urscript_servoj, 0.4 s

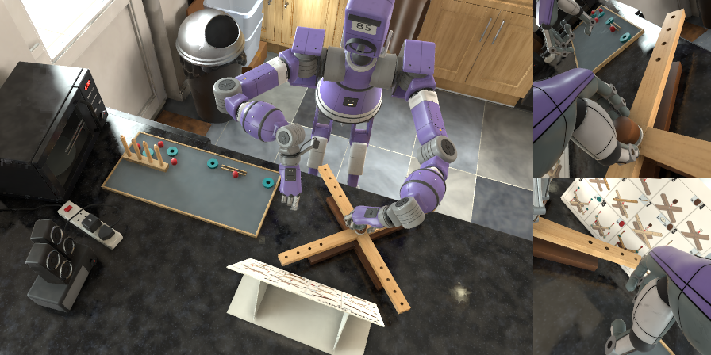R joints 110 51 -80 112 63 -74 52, 538 -153 133, 0 0 -100, 99 17 0, 28, tips 16 18 107, 16 76 107, 6 44 74, -10 40 66. L joints 100 20 -59 52 100 -93 -73, 579 77 98, 0 0 -100, 24 97 0, 39, tips 15 -20 125, 24 -73 125, 6 -74 125, -10 -41 65. Torso joints 461. Base. Camera 1289 -108 1345, -56 -10 -82, -18 98 1
servoj([1.9187, 0.8986, -1.4005, 1.9519, 1.0957, -1.2962, 0.9161]) # right
rq_move(182) # right
set_thumb([0.016, 0.018, 0.107]) # right
set_index([0.016, 0.076, 0.107]) # right
set_middle([0.006, 0.044, 0.074]) # right
set_ring([-0.010, 0.040, 0.066]) # right
servoj([1.7447, 0.3496, -1.0337, 0.9102, 1.7503, -1.6255, -1.2727]) # left
rq_move(152) # left
set_thumb([0.015, -0.020, 0.125]) # left
set_index([0.024, -0.073, 0.125]) # left
set_middle([0.006, -0.074, 0.125]) # left
set_ring([-0.010, -0.041, 0.065]) # left
set_torso([0.461])
set_base([0.000, 0.000, 0.0000])

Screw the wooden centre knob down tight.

servoj([1.9190, 0.8981, -1.4005, 1.9525, 1.0954, -1.2970, 0.9169]) # right
set_thumb([0.016, 0.017, 0.107]) # right
set_ring([-0.010, 0.041, 0.065]) # right
servoj([1.7235, 0.3827, -1.0324, 0.9849, 1.7287, -1.5787, -1.1726]) # left
rq_move(151) # left
set_thumb([0.015, -0.019, 0.125]) # left
set_middle([0.006, -0.073, 0.125]) # left
set_ring([-0.010, -0.040, 0.066]) # left
set_base([0.000, 0.000, -0.0002])
